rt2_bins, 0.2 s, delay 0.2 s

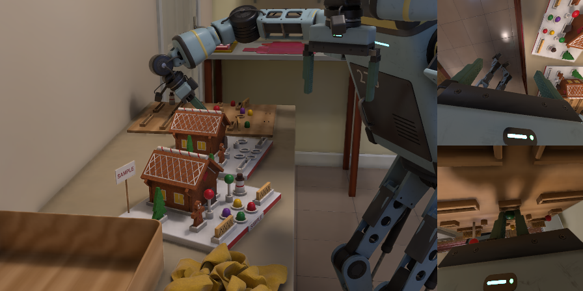R 442 -480 28, -63 12 -77, -20 -98 1, 20. L 401 271 265, 0 0 -100, 64 -77 0, 110. Base. Camera 920 1105 501, -30 -89 -34, -95 32 -1

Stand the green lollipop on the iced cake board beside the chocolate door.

0 128 139 151 121 115 123 213 128 128 128 128 128 128 0 128 128 128
